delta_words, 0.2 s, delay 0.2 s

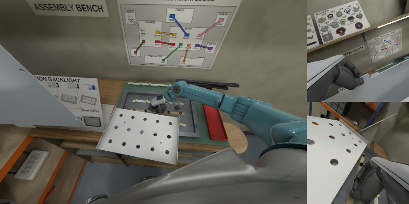R 20 597 390, -1 100 -8, -98 0 18, 5, tips 18 30 106, 19 56 108, 6 43 74. L -450 52 177, 40 91 13, 0 15 -99, 0, tips 15 -42 124, 20 -52 125, 4 -53 125. Base. Head -20 52. Camera 620, 0 79 62, 100 0 0

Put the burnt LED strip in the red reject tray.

R right 1 up 2 close 5t502515493i503485491m500500496 L up 1t504473487i500520490m500508496 B500500500 E501500
